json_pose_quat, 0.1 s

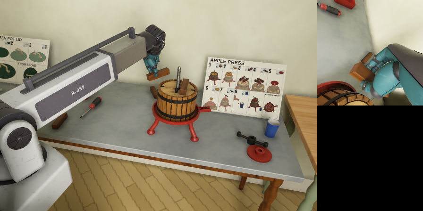R 738 -127 268, 12 -27 -95, 66 74 -13, 22, tips 15 27 121, 23 65 123, 5 65 123, -8 28 65, -17 31 57. Base. Camera -268 -532 771, 79 29 -53, 37 -93 3
{"arm": {"position": [0.738, -0.127, 0.268], "rotation": [0.106, 0.346, 0.926, -0.108], "gripper": 0.022, "thumb": [0.015, 0.027, 0.121], "index": [0.023, 0.065, 0.123], "middle": [0.005, 0.065, 0.123], "ring": [-0.008, 0.028, 0.065], "little": [-0.017, 0.031, 0.057]}, "base": [0.000, 0.000, 0.000]}

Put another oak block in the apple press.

{"arm": {"position": [0.724, -0.144, 0.278], "rotation": [0.110, 0.270, 0.952, -0.097], "gripper": 0.008, "thumb": [0.018, 0.055, 0.110], "index": [0.021, 0.048, 0.119], "middle": [0.006, 0.050, 0.117], "ring": [-0.008, 0.028, 0.063]}}
